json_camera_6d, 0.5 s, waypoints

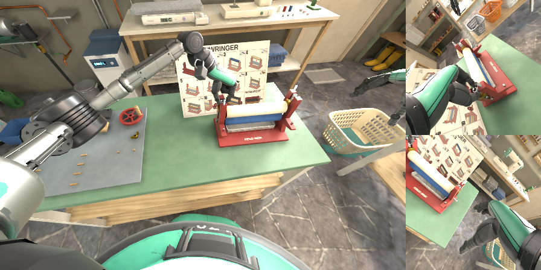R 482 -81 411, 0 58 82, -26 -79 56, 96, tips 15 -12 123, 21 106 124, 4 106 125, -13 107 122, -28 104 102. L 73 -126 532, 1 58 82, -99 10 -5, 3, tips 16 -33 124, 16 -58 126, 6 -45 63, -10 -43 55, -22 -42 51. Base. Head 6 50. Camera 546, -1 -58 -82
{"right": {"position": [0.482, -0.081, 0.411], "rotation": [-0.966, 0.208, -0.153, -0.258, -0.789, 0.557], "gripper": 0.096, "thumb": [0.015, -0.012, 0.123], "index": [0.021, 0.106, 0.124], "middle": [0.004, 0.106, 0.125], "ring": [-0.013, 0.107, 0.122], "little": [-0.028, 0.104, 0.102]}, "left": {"position": [0.073, -0.126, 0.532], "rotation": [0.109, 0.811, -0.575, -0.994, 0.096, -0.052], "gripper": 0.003, "thumb": [0.016, -0.033, 0.124], "index": [0.016, -0.058, 0.126], "middle": [0.006, -0.045, 0.063], "ring": [-0.010, -0.043, 0.055], "little": [-0.022, -0.042, 0.051]}, "base": [0.000, 0.000, 0.000], "head": [0.106, 0.871]}

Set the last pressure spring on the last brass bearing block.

{"right": {"position": [0.482, -0.081, 0.411], "rotation": [-0.966, 0.208, -0.153, -0.258, -0.789, 0.557], "gripper": 0.096, "thumb": [0.015, -0.012, 0.123], "index": [0.021, 0.106, 0.124], "middle": [0.004, 0.106, 0.125], "ring": [-0.013, 0.107, 0.122], "little": [-0.028, 0.104, 0.102]}, "left": {"position": [0.073, -0.126, 0.532], "rotation": [0.109, 0.811, -0.575, -0.994, 0.096, -0.052], "gripper": 0.010, "thumb": [0.016, -0.028, 0.125], "index": [0.015, -0.065, 0.126], "middle": [0.006, -0.044, 0.065], "ring": [-0.010, -0.043, 0.057], "little": [-0.022, -0.041, 0.052]}, "base": [0.000, 0.000, 0.000], "head": [0.106, 0.871]}
